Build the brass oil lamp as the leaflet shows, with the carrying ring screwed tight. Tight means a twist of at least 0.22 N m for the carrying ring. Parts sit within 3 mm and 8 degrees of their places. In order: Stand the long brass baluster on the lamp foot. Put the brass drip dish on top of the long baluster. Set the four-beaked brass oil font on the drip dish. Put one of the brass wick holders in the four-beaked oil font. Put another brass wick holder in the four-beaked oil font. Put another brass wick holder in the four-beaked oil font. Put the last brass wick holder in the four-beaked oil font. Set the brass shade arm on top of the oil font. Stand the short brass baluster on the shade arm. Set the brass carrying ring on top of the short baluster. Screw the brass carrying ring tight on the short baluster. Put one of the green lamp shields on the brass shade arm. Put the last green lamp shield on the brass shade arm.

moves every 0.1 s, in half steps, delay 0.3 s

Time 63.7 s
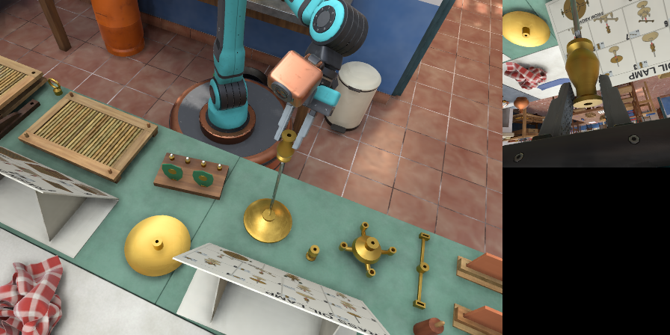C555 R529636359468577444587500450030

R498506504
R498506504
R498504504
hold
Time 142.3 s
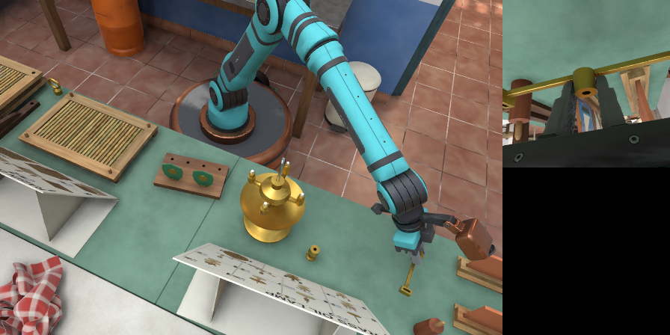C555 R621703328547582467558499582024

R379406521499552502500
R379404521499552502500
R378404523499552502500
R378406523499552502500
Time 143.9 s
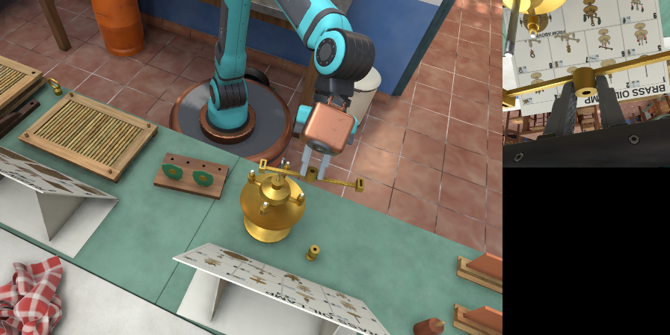C555 R540642346485582445596499472024

R488524521
R496512509
hold
hold
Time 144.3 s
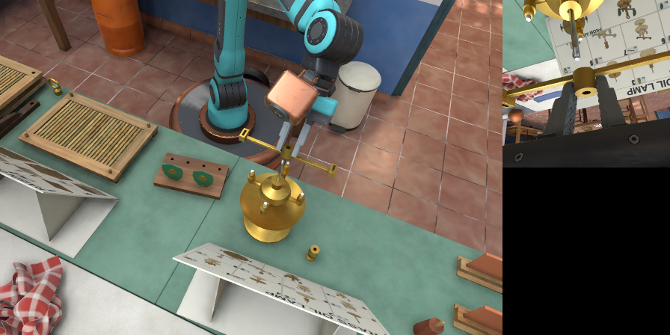C555 R530643358473582449588500453024

R499496502
hold
R499498502
R499500502
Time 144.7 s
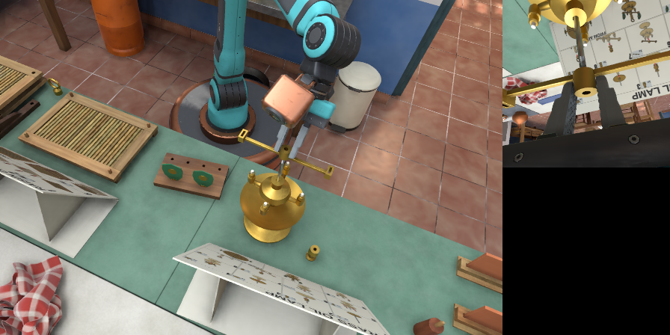C555 R530645359472582450588500452024

R497504501
R497506501
R498506504
R498506504
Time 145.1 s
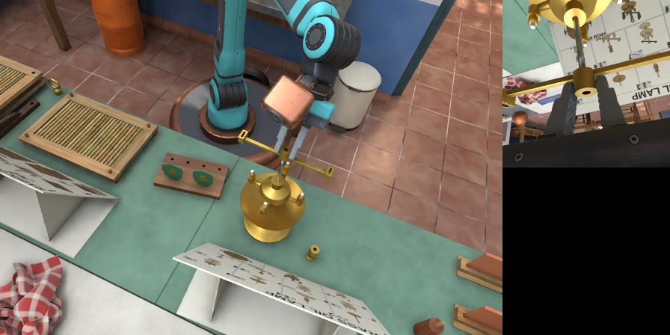C555 R530645359472582450588500452024

R498504504
R498506504
R498504504
hold
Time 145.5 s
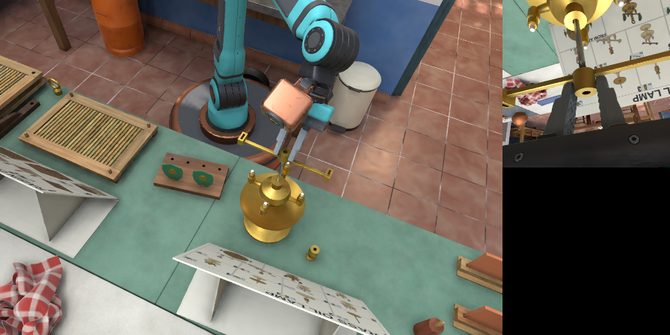C555 R530647359472582450588500452024

hold
hold
R499514502
R499532502
R499546502
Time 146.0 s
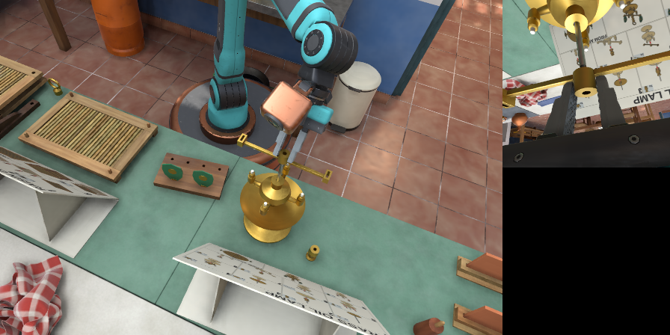C555 R529648359472582450588500452024

R500550504
R500556504
R500560504
R498554504
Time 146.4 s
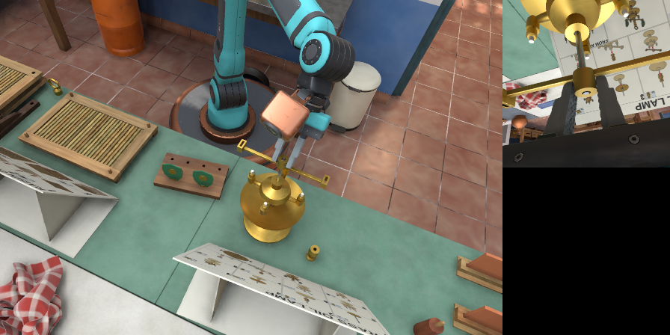C555 R529654358472582450587500452024

R498542504
R498528504
R499518502
R499510502
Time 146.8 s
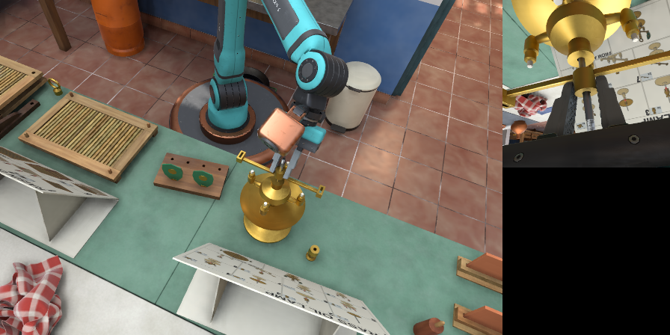C555 R530664359472582450588500452024

hold
hold
hold
R498496504500500500517
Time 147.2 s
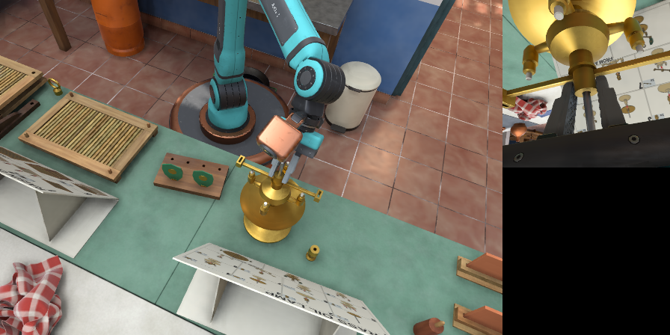C555 R530668358472582450588500452024

hold
hold
R499498502
hold
hold
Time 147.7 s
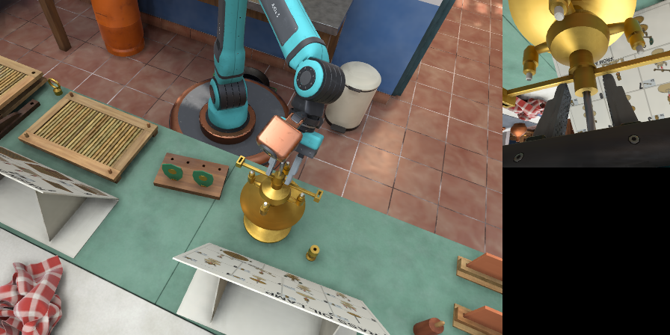C555 R529668359472582450588500452041

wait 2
R505480513498500499510
R515462524
R540454533498502499500
R565462531500504500500
R597488519500508500500
R618510506502510501500
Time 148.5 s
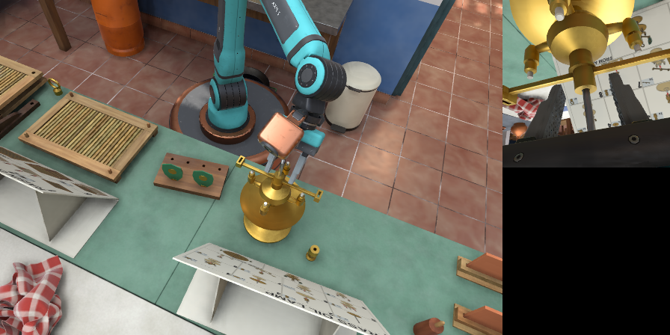C555 R531666360472582450588500452051

R626528497500512500500
R626544488500512500500
R609560476500512500500
R591580462500514500500
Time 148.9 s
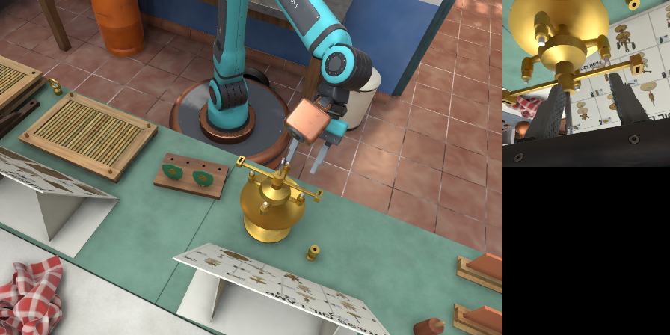C555 R545662364470582451586500448051

R559596445501514498500
R530606437501514498500
R502610431501514498500
R483608429500512500500
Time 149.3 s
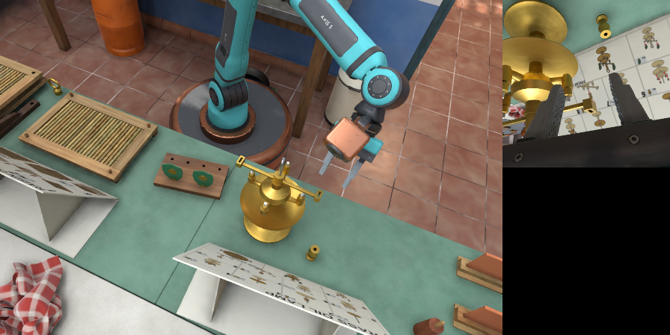C555 R565672360466582453581500442051

R473598433500512500500
R469584442498510499500
R471562457
R478542471498504499500
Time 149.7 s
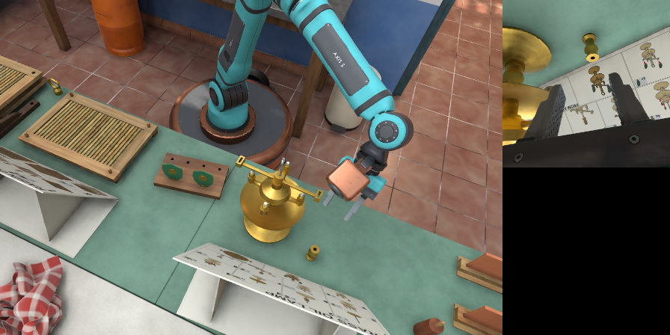C555 R568691348463582457576500435051

R487522485
hold
hold
R499496502
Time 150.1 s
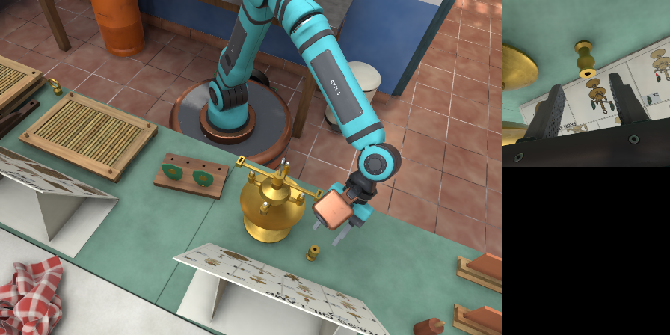C555 R563704339461582458573500432051

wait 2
R492518494
R485538489
R478554481
R477554479
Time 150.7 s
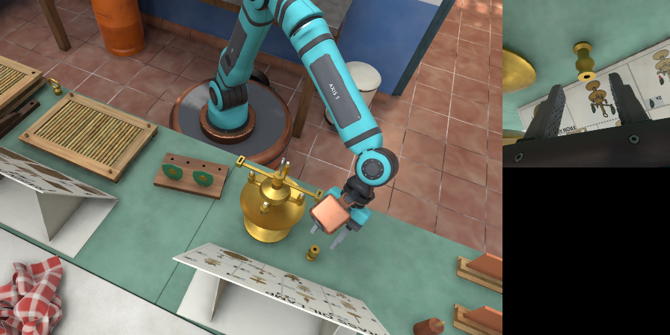C555 R562706338461582458573500431051

R479542482
R484528486
R492512494
hold
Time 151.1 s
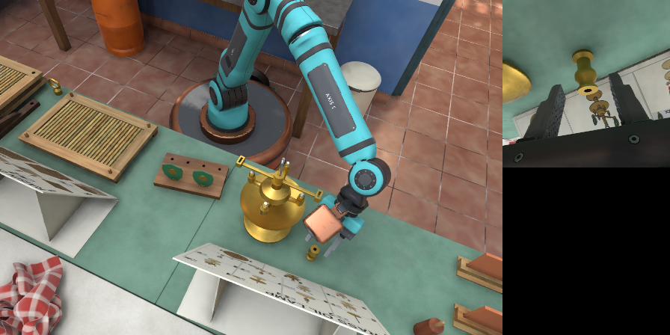C555 R560713335461582458573500431051

hold
hold
R499496502500500500460
R499496502500500500460
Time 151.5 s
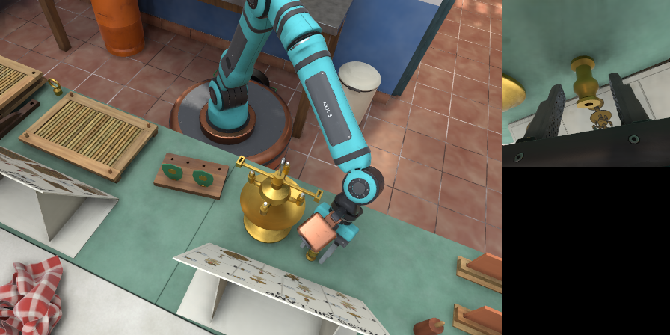C555 R558717333461582458573500431051

R499496502500500500460
R499498502500500500474
hold
hold
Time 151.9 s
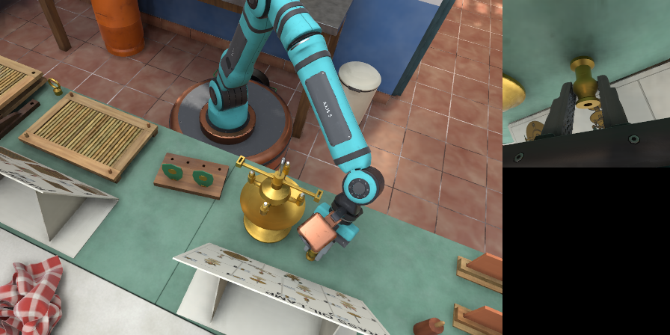C555 R558717333461582458573500431026

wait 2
R500476504
R504452511
R512418523
R521394536
R530378546
R536370551
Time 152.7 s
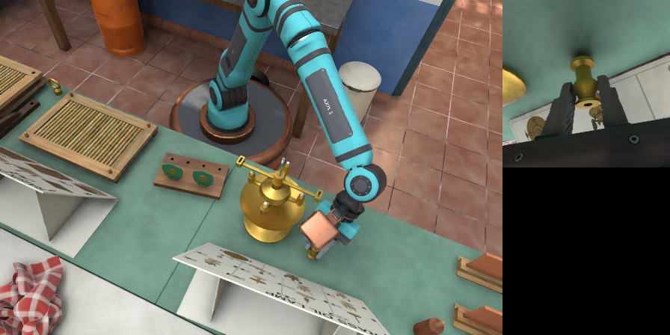C555 R558713334461582458573500431026

R540370557500498500500
R539368559
R540370562
R540370562
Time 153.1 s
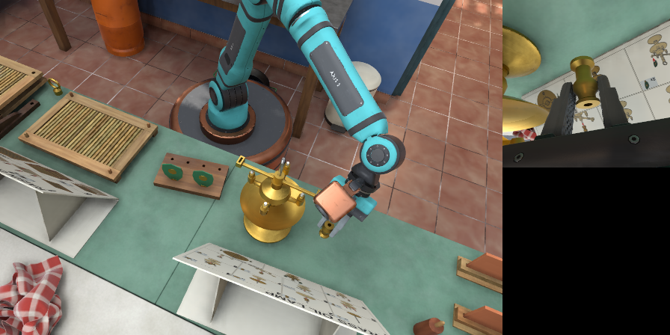C555 R564693341461582458573500431026

R542372563500498500500
R541372564
R538370567
R533372569
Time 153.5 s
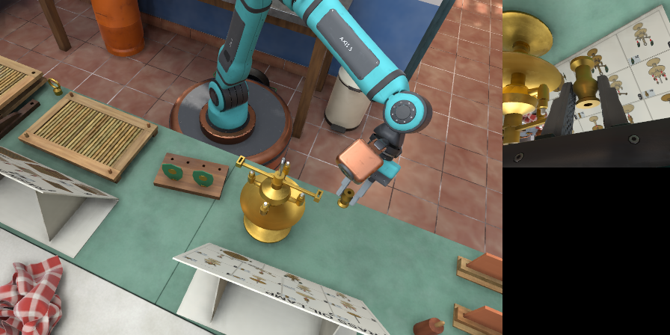C555 R571671351461582458573500432026

R526374575500498500500
R516378582
R499386591
R476402599
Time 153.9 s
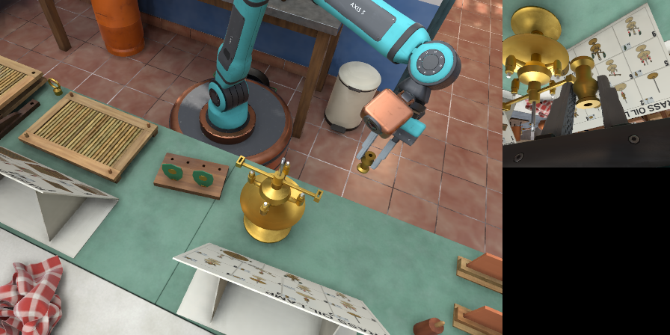C555 R577650363461582457574500433026

R442432597500498500500
R407464586
R382492548
R370506508
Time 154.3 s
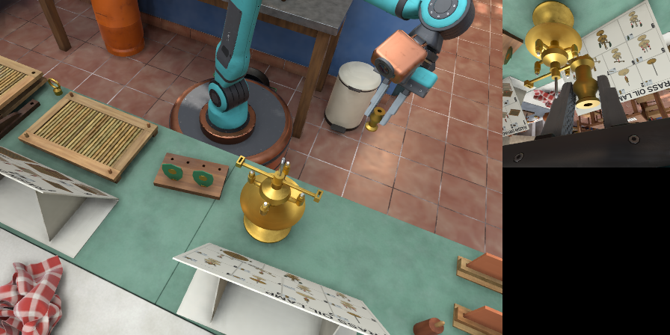C555 R577632378462582457575500434026

R375516462500498500500
R382518430
R393520411
R399524403
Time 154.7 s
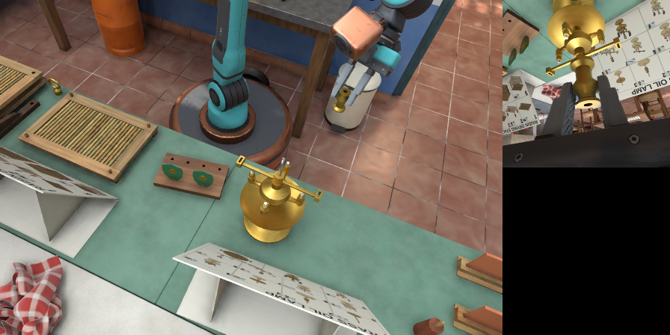C555 R557630385463582457575500434026

R410528407499498502500
R421532417
R443532442
R466532463
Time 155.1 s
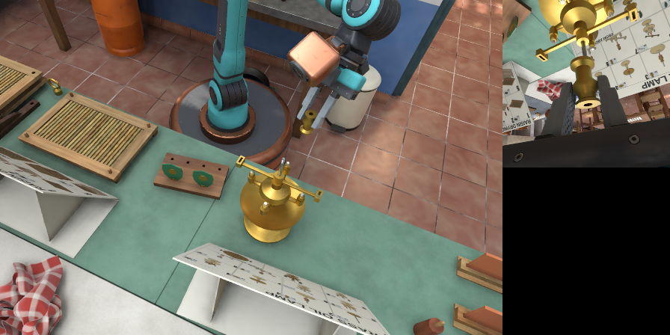C555 R539635369463582457576500435026

R485520485
hold
hold
hold
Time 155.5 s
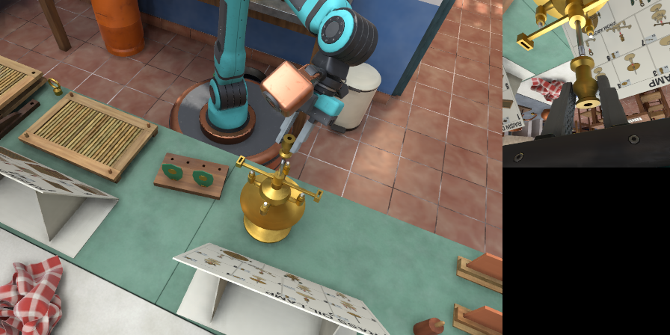C555 R530641359463582456576500436026

R499498502
R499500502
R499504502
R499506502
R498506504
R498506504
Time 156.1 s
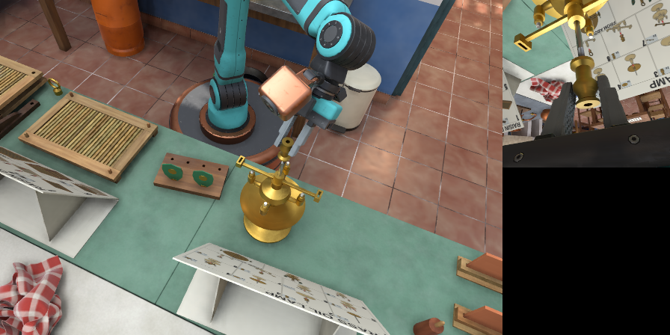C555 R529642359463582456576500436026

R498506504
R498506504
R498506504
hold
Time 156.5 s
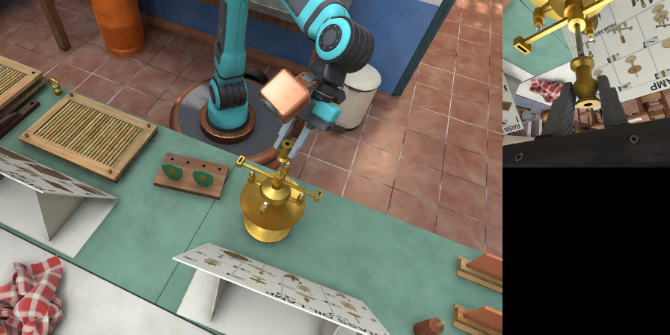C555 R529643359463582456577500436026

R499500502
hold
hold
R498514504
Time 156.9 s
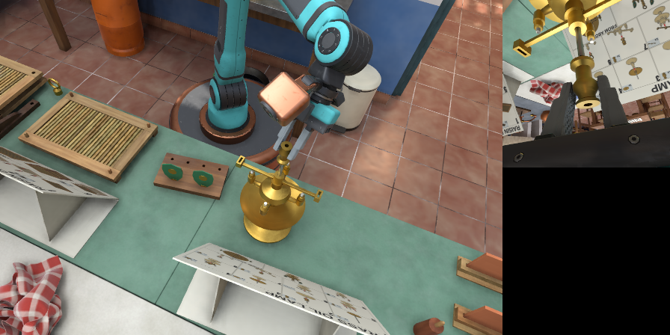C555 R529645359463582456576500436026

R498532504
R498546504
R499548502
R498546504
R498538504
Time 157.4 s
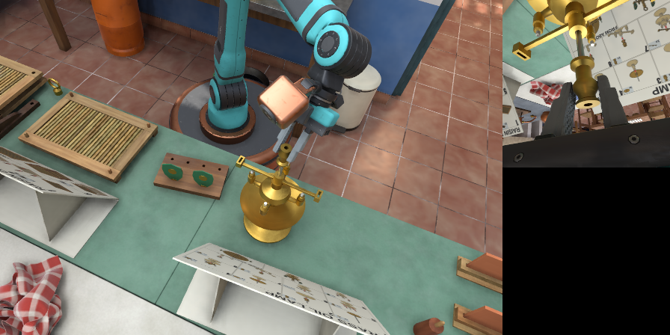C555 R529648359463582456576500436026

R498530504
R499518502
R499510502
hold
